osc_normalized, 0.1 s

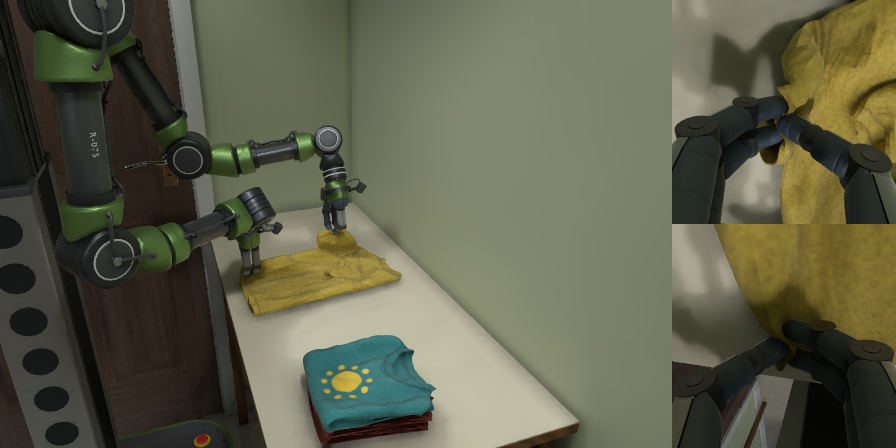R 325 59 38, -2 23 -97, 6 -97 -23, 0, tips 0 -6 142, 12 7 144, -12 8 144. L 573 113 78, 0 17 -99, 6 -98 -17, 0, tips 0 4 141, 12 -7 144, -12 -7 144. Base. Camera 168 -1101 649, 29 87 -40, 94 -33 -2

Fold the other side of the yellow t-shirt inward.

[0.004, -0.014, 0.008, 0.050, -0.001, -0.001, 1.00, 0.000, 0.000, 0.000, 0.000, 0.000, 0.000, 0.000, 0.000, 0.000, 0.007, -0.064, 0.010, 0.044, -0.010, 0.000, 1.00, 0.000, 0.000, 0.000, 0.000, 0.000, 0.000, 0.000, 0.000, 0.000, 0.000, 0.000, 0.000]
